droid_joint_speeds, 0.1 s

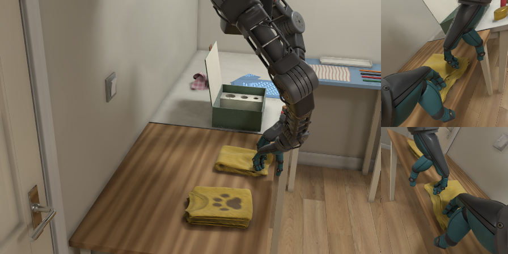R joints -45 22 -64 76 84 44 -76, -145 -44 22, -2 -1 -100, 87 50 -3, 60, tips 15 9 125, 21 84 126, 4 84 125, -13 85 122. L joints -47 27 -60 82 83 37 -78, -135 80 24, -4 2 -100, -83 56 4, 60, tips 15 -9 124, 21 -84 125, 4 -84 125, -13 -85 122. Torso joints 633. Base. Camera -72 1683 965, 14 -89 -44, -99 -16 2

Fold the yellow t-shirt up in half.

[0.00, 0.03, 0.05, 0.09, 0.06, -0.05, -0.08, 0.37, 0.000, 0.000, 0.000, 0.000, 0.000, 0.000, 0.000, 0.000, 0.000, 0.000, 0.000, 0.000, 0.03, -0.01, 0.02, -0.01, 0.02, -0.03, -0.02, 0.37, 0.000, 0.000, 0.000, 0.000, 0.000, 0.000, 0.000, 0.000, 0.000, 0.000, 0.000, 0.000, 0.000, 0.000, 0.000, 0.00]
